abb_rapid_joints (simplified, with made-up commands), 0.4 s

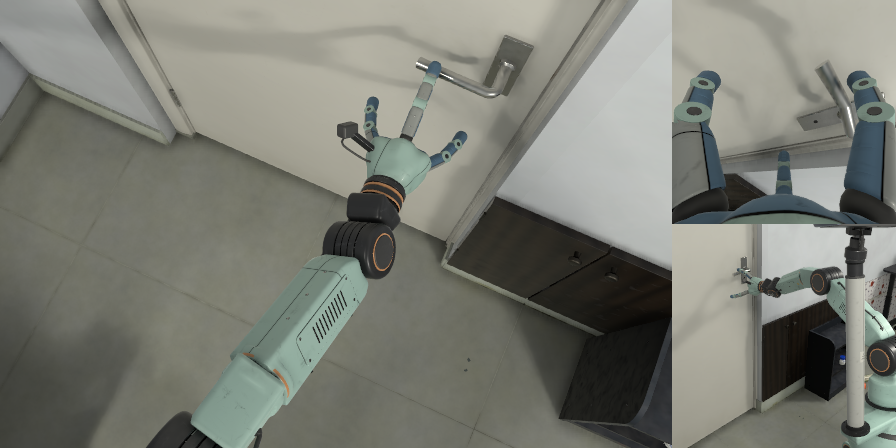R joints -4 47 60 142 19 -86, 858 116 982, 94 27 -22, 34 -81 47, 142, tips 0 -82 147, 71 41 147, -71 41 147. Torso joints 152. Camera 456 -54 1927, 19 16 -97, 63 -78 -1
MoveAbsJ [-4.3,46.8,59.6,141.7,18.6,-85.6], v10, fine, tool0;
g_MoveTo 142.1;
Set_thumb [0.0,-81.9,146.7];
Set_index [70.7,40.8,146.7];
Set_middle [-70.8,40.8,146.7];
Set_torso [152.0];

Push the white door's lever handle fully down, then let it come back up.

MoveAbsJ [-5.8,51.9,49.9,147.7,12.5,-90.8], v100, fine, tool0;
Set_thumb [0.0,-81.8,146.7];
Set_middle [-70.7,40.7,146.8];
